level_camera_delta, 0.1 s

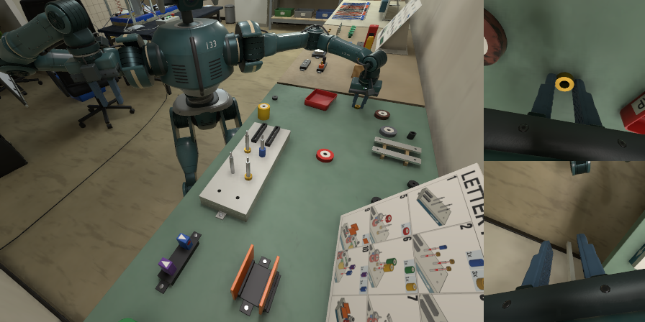R -394 300 577, 1 100 1, 97 -1 23, 33. L 498 526 872, 9 98 18, -90 1 43, 23. Base. Camera 542, -3 70 71, 100 5 0

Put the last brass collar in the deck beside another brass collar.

L498487499500499501478 B500500500
